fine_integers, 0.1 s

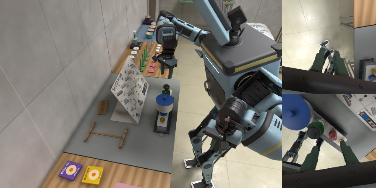R 345 -127 285, 1 0 -100, 55 -84 1, 52. L 258 398 276, 1 0 -100, 75 -67 1, 22. Base. Camera 582 783 916, -7 -76 -64, -99 11 -3
34520,-12710,28505,30054,8997,119,5172,25768,39783,27614,28636,12820,64,2205,0,0,0

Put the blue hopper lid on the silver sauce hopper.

34435,-13197,28605,30022,8985,61,5171,25794,39821,27586,28642,12822,64,2205,26,1,0
